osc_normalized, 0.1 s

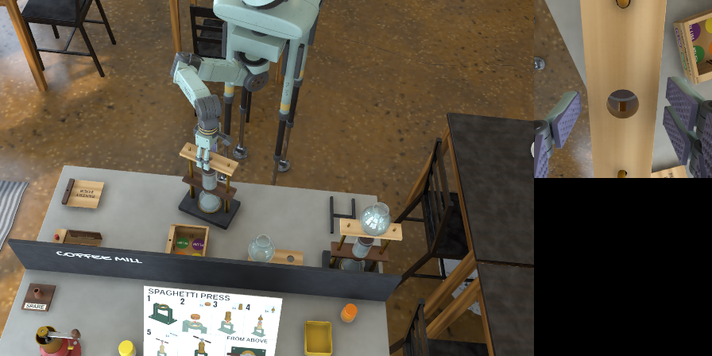R 750 23 335, 0 0 -100, 100 -9 0, 70. Base. Camera 1743 442 1730, -57 -12 -81, -32 95 8

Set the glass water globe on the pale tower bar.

[-0.022, 0.000, 0.047, 0.000, 0.000, 0.000, -0.17, 0.000, 0.000, 0.000]
